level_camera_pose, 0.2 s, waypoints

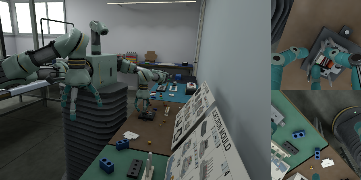R -201 244 614, 0 100 0, -6 0 100, 142, tips 0 -82 147, 71 41 147, -71 41 147. L 63 442 1104, 0 100 0, 74 0 68, 33, tips 0 24 147, 20 -12 146, -21 -12 146. Base. Camera 485, 1 26 96, 100 -4 0
R450561404500600500494500600142t500500500i500500500m500500500 L516610526500600500574500568033t500500500i500500500m500500500 B500500500

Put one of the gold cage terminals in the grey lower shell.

L516607526500600500574500568033i501500501m500499500
